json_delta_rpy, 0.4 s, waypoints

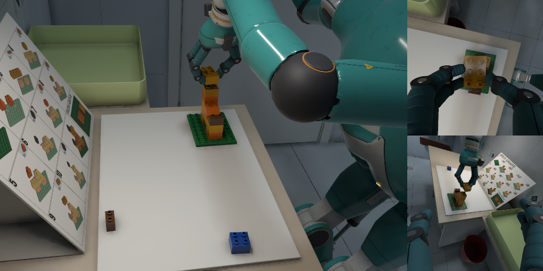R 291 -392 302, 56 73 -38, 81 -40 42, 126, tips 0 -75 146, 12 74 147, -12 74 147. L 431 -150 155, 4 -30 -95, -100 -8 -2, 26, tips 0 21 145, 12 -22 146, -12 -21 146. Base. Camera 695 657 586, -25 -78 -58, -96 26 6

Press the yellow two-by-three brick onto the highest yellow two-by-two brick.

{"left": {"position": {"x": -10.3, "y": -14.2, "z": -11.0}, "rotation": {"roll": -0.4, "pitch": -0.3, "yaw": -7.8}, "grip": 0.08, "thumb": {"thumb_x": 0.0, "thumb_y": -22.6, "thumb_z": -9.5}, "index": {"index_x": 0.0, "index_y": 17.9, "index_z": -5.9}, "middle": {"middle_x": 0.0, "middle_y": 18.6, "middle_z": -6.8}}}
